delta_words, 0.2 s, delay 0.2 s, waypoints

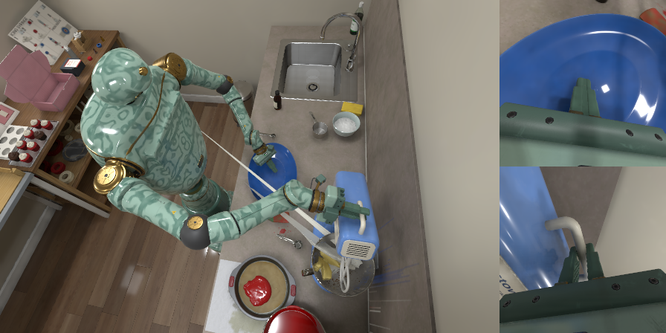R 239 760 225, 95 15 -26, 24 -89 38, 13. L -13 1198 602, 48 70 -52, -74 0 -67, 0. Base. Camera 2130, -10 88 46, 99 12 0

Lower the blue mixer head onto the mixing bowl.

R left 2 near 3 tipaway 0 close 4 L down 3 tipaway 0 open 1 B500500500
